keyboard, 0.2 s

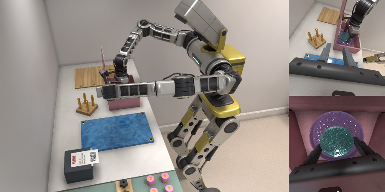R -142 899 1265, -4 100 -2, -45 0 89, 95. L -177 718 1026, -18 53 83, 98 0 21, 36. Base. Camera 934, 0 59 81, 100 0 0

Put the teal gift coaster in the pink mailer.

R> a1 f10 s1 x6
